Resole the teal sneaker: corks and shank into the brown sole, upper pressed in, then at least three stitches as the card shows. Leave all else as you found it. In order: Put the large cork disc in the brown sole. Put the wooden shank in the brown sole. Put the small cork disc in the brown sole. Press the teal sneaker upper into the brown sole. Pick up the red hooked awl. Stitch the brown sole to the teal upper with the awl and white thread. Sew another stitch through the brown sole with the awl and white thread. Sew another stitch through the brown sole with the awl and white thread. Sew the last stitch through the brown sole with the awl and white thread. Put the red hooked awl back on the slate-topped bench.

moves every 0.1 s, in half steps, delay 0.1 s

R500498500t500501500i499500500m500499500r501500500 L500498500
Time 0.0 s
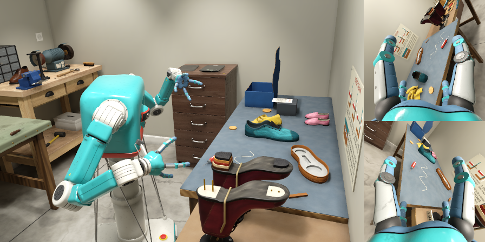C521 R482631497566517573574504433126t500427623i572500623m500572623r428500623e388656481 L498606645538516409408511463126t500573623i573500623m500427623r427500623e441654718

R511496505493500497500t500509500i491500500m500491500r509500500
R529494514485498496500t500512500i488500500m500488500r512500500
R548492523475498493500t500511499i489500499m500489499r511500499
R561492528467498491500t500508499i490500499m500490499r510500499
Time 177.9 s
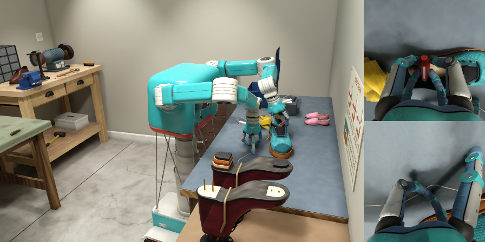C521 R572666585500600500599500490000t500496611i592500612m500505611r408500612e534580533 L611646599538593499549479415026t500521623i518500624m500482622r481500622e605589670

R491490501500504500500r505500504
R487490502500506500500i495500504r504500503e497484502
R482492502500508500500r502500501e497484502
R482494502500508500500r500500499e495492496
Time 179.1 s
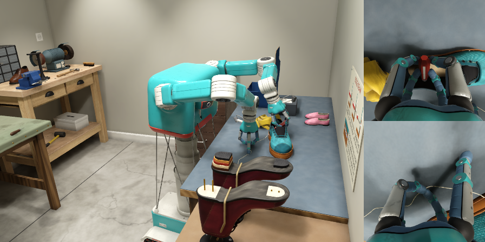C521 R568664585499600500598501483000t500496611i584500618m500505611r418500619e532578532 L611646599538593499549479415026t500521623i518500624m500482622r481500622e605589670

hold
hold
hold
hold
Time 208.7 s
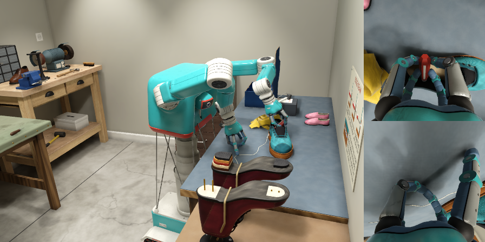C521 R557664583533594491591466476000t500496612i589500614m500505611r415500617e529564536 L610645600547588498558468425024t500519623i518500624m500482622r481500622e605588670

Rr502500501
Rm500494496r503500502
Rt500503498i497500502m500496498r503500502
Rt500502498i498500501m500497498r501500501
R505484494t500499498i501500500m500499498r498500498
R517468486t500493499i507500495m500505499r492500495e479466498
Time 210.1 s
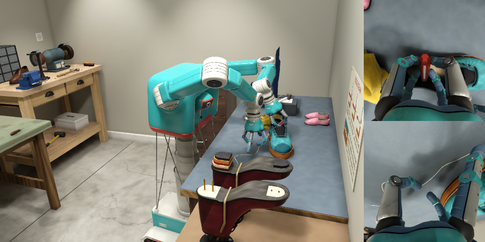C521 R574656569503600498587496451018t500484611i595500610m500516611r405500610e525563531 L610645600547588498558468425024t500519623i518500624m500482622r481500622e605588670

hold
hold
R496510498500512500500r497500497
R497524495500522500500
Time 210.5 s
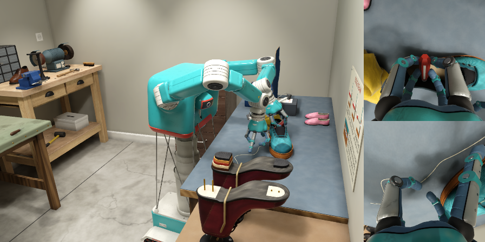C521 R575656568500600500586500450017t500485611i595500610m500515611r406500610e525564531 L610645600547588498558468425024t500519623i518500624m500482622r481500622e605588670

R498534497500518500500
R496536498500510500500e513516505
R497528499499506498500
R498516501
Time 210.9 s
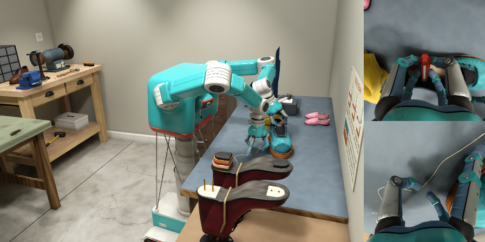C521 R574663567500600500580500440017t500485611i595500610m500515611r406500610e527567531 L610645600547588498558468425024t500519623i518500624m500482622r481500622e605588670

R498508501
hold
hold
hold
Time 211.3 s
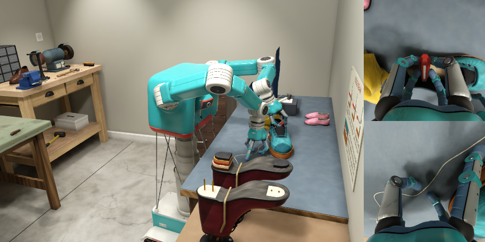C521 R574665567500600499579499439017t500485611i595500610m500515611r406500610e529568532 L610645600547588498558468425024t500519623i518500624m500482622r481500622e605588670

hold
R498498501
R498500501
R498502501
R499502498
hold
Rm500501500
hold
Rm500501501
R497502499501500502500t500504501i501500499m500496501r498500498
hold
R498504501t500504500m500496500
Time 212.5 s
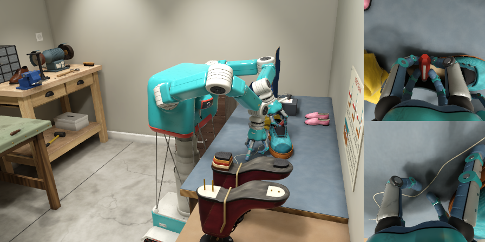C521 R574666567500600500579500439015t500486611i595500610m500514611r406500610e529569532 L609645600547588498558468425024t500519623i518500624m500482622r481500622e605588670

Rt500504500m500496500
R497504499t500504501m500496501
Rt500504501m500496501
R497504499t500504501m500496501
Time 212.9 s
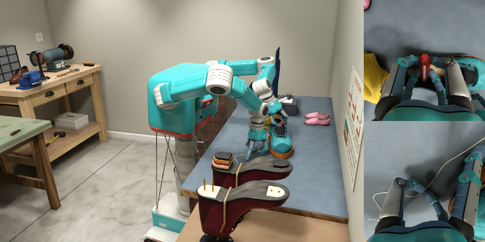C521 R574666567500600500579500439003t500492610i595500610m500509610r406500611e529569532 L610645600547588498558468425024t500519623i518500624m500482622r481500622e605588670

Rt500504501m500496501
Rt500500501m500500501
Rt500502499i500500499m500496498r499500499
Rt500503498i498500502m500495497r502500501
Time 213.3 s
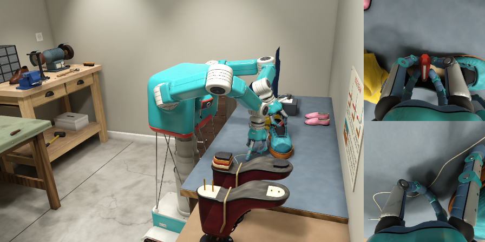C521 R574666567500600500579500439000t500496611i595500610m500506611r406500611e529569532 L609645600547588498558468425024t500519623i518500624m500482622r481500622e605588670

Ri496500503r503500503
Ri495500504r504500503
hold
R497502499
R497494499i495500504r505500504
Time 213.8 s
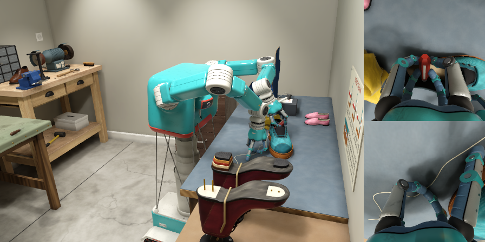C521 R574666567500600500579500439000t500496610i593500611m500506610r408500612e529569532 L609645600547588498558468425024t500519623i518500624m500482622r481500622e605588670

R496486501
R493480500i495500504r505500503
R493478500i496500503r501500501
Rr501500500
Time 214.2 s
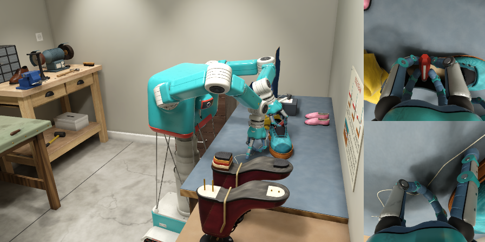C521 R574663567500600500579500439000t500496611i589500615m500505611r414500616e528568531 L610645600547588498558468425024t500519623i518500624m500482622r481500622e605588670

Ri499500500r502500501
R498498501r501500500
Ri499500501
Ri496500503
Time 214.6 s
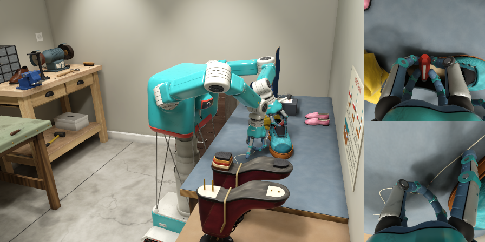C521 R573662567500600500579500439000t500496611i587500616m500505611r417500619e527567531 L610645600547588498558468425024t500519623i518500624m500482622r481500622e605588670

R493496505499496498500i496500503
R483496517497490492500i499500500
R472494527495484486500i502500499
R468496532493482483500i501500499
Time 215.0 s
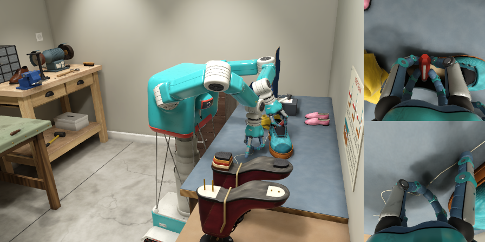C521 R571662569503600499582496443000t500496611i584500618m500505611r417500619e527565531 L610645600547588498558468425024t500519623i518500624m500482622r481500622e605588670

R467496533492478481500i499500500e501466526
R466498535492476481500i499500500
R467498537492478481500i498500501
R469498536490480482500i497500502
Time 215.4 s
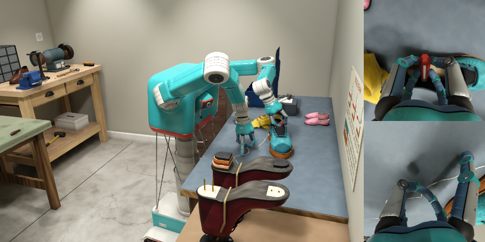C521 R565662577518598494589482457000t500496611i584500618m500505611r417500619e527559536 L610645600547588498558468425024t500519623i518500624m500482622r481500622e605588670

R473498535490482485500
R479500529492486488500i498500501
R482498520497490492500e510498518
R484498511e505498511
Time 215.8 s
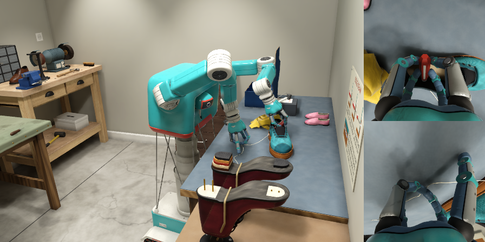C521 R560662583528595491591470470000t500496611i581500619m500505611r417500619e530557542 L610645600547588498558468425024t500519623i518500624m500482622r481500622e605588670

R489496505499498498500
R494498502
hold
R498498501
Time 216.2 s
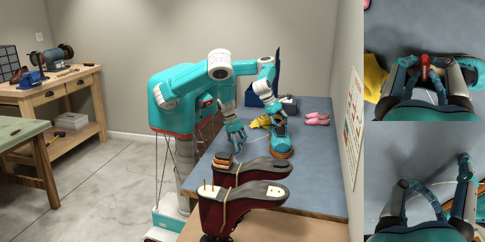C521 R558662584530595491591469472000t500496611i581500619m500505611r417500619e530557543 L610645600547588498558468425024t500519623i518500624m500482622r481500622e605588670

hold
hold
hold
hold
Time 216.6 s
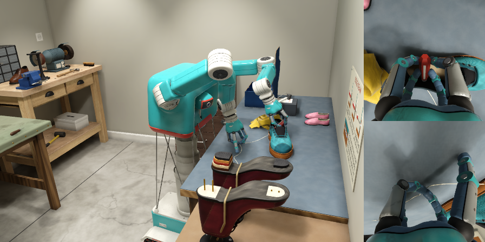C521 R558662585530595491591469472000t500496611i581500619m500505611r417500619e530557543 L610645600547588498558468425024t500519623i518500624m500482622r481500622e605588670

hold
hold
hold
hold
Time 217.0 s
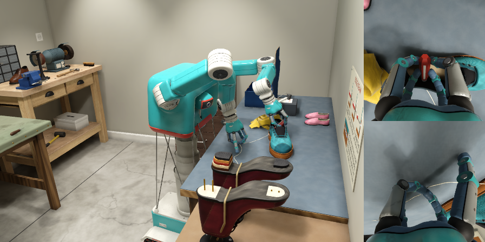C521 R558662585530595491591469471000t500496611i581500619m500505611r417500619e530557543 L610645600547588498558468425024t500519623i518500624m500482622r481500622e605588670

hold
hold
R501498497
R504498495
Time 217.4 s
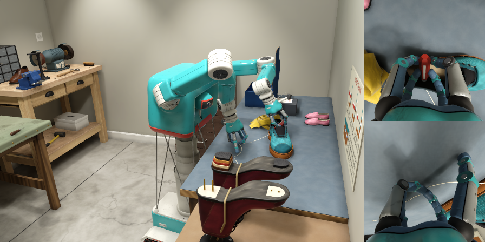C521 R558662585530595491591469472000t500496611i581500619m500505611r417500619e530557543 L610645600547588498558468425024t500519623i518500624m500482622r481500622e605588670

R505500494
R505500494
R505498494
R505498494
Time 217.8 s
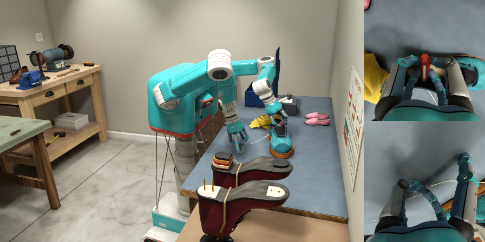C521 R559663583530595491591469472000t500496611i581500619m500505611r417500619e530557542 L610645600547588498558468425024t500519623i518500624m500482622r481500622e605588670

hold
hold
hold
hold
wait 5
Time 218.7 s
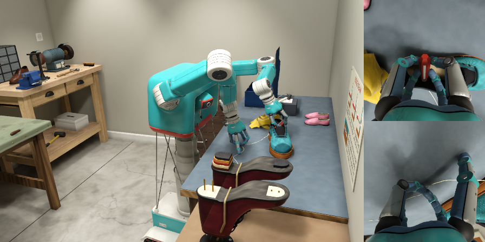C521 R560663582530595491591469471000t500496611i581500619m500505611r417500619e530557542 L610645600547588498558468425024t500519623i518500624m500482622r481500622e605588670

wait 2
R504496492500498500500
R511496485500494500500
R515496480500494500500
R514498481500492500500
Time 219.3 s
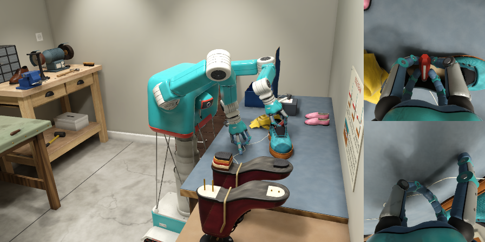C521 R562662580530595492591469474000t500496611i581500619m500505611r417500619e529557541 L610645600547588498558468425024t500519623i518500624m500482622r481500622e605588670

R515498480500490500500
R515496480500488500500
R516496477500486500500
R515496480500488500500
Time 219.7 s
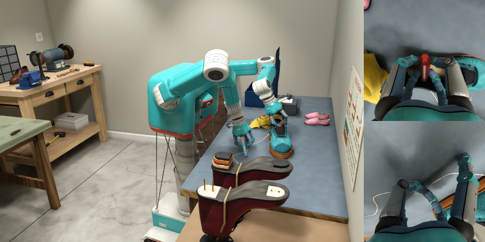C521 R565662576530595494593469481000t500496611i581500619m500505611r417500619e527557538 L610645600547588498558468425024t500519623i518500624m500482622r481500622e605588670

R509496489500492500500
hold
hold
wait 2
R508498490501494497500r496500497
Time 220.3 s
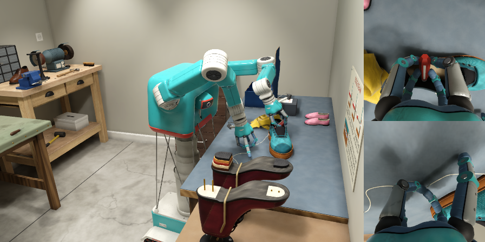C521 R567662573530595495594469486000t500496611i581500619m500505611r417500618e525556536 L610645600547588498558468425024t500519623i518500624m500482622r481500622e605588670

R518500480501486494500
R523500477500482493500e485520467
R521498481500482493500e486522469
R517498483500484493500e487516475
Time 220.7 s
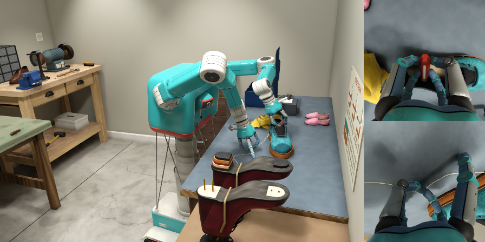C521 R571662570534594498594466494000t500496611i581500619m500505611r417500618e523558533 L610645600547588498558468425024t500519623i518500624m500482622r481500622e605588670

R516498484500486493500e488514479
R507500485501492497500e488516479
R501500487e489514481
hold
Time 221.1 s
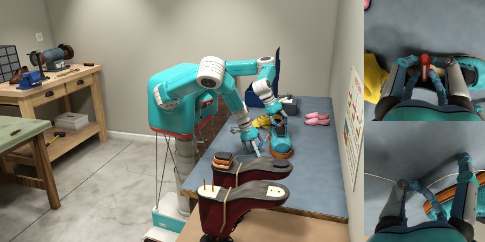C521 R574662566537593502593463503000t500496611i581500619m500505611r417500618e520561528 L610646600547588498558468425024t500519623i518500624m500482622r481500622e605588670

hold
hold
hold
hold
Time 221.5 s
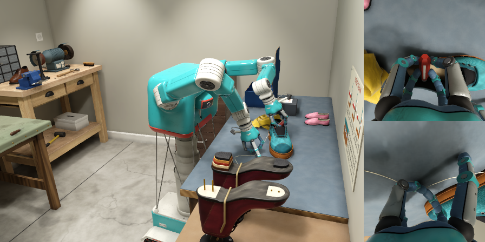C521 R574663566537593502593463503000t500496611i581500619m500505611r417500618e520562526 L610645600547588498558468425024t500519623i518500624m500482622r481500622e605588670

hold
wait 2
R492498506499502503500
R485498513499506506500
R483498517500510507500
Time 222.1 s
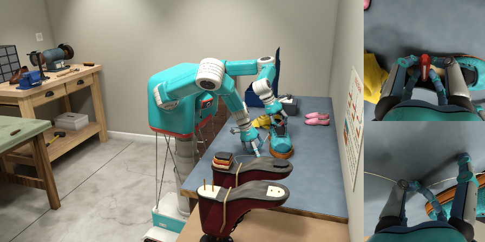C521 R573663566536593501593464502000t500496611i581500619m500505611r417500618e520562527 L610645600547588498558468425024t500519623i518500624m500482622r481500622e605588670

R484498519500510507500
R484498516499508506500
R487498516499508506500
R489500515500510507500
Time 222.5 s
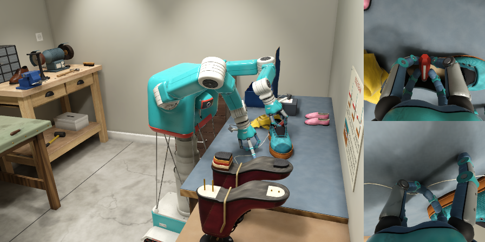C521 R570663570531595499595468495000t500496611i581500619m500505611r417500618e522562529 L610645600547588498558468425024t500519623i518500624m500482622r481500622e605588670

R489500515500508507500
hold
R497498502
hold
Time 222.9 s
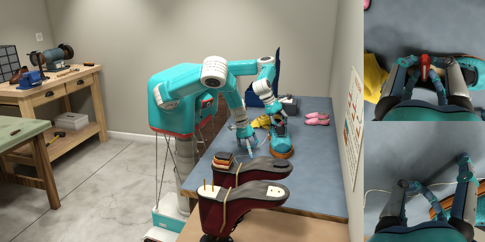C521 R568663572528596497596472491000t500496611i581500619m500505611r417500618e524561531 L610645600547588498558468425024t500519623i518500624m500482622r481500622e605588670

hold
R494498502
R491498504
R492498503
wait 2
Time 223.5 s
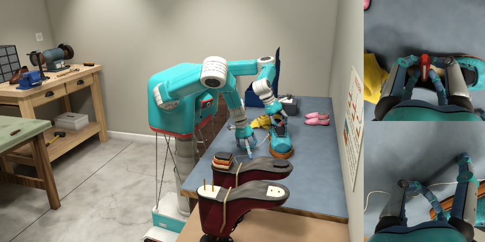C521 R567664573528596497596472491000t500496611i581500619m500505611r416500618e524561531 L610645600547588498558468425024t500519623i518500624m500482622r481500622e605588670

hold
Rt500500499i504500498m500498498r494500496
Rt500495499i508500495m500503499r489500491
Rt500492500i511500492m500507500r490500493
Rt500493501i511500492m500507501r494500495
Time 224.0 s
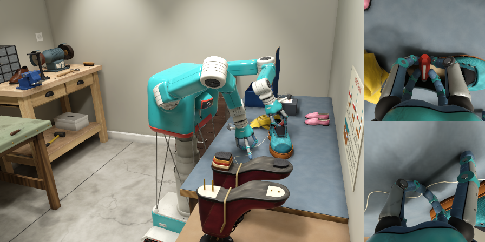C521 R567664573528596497596472491000t500493610i586500616m500507610r411500615e524562531 L610645600547588498558468425024t500519623i518500624m500482622r481500622e605588670

Ri509500493
Rt500498500r496500496
hold
hold
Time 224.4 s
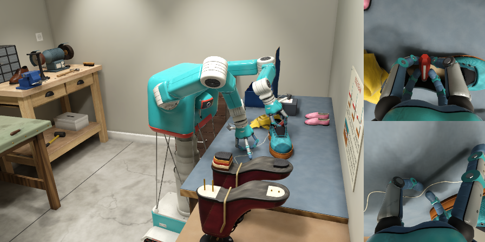C521 R567664573528596497596472491011t500487611i596500609m500512611r406500610e524562531 L610645600547588498558468425024t500519623i518500624m500482622r481500622e605588670

hold
R498496501
R498486501
R500474500
R508466497498494497500
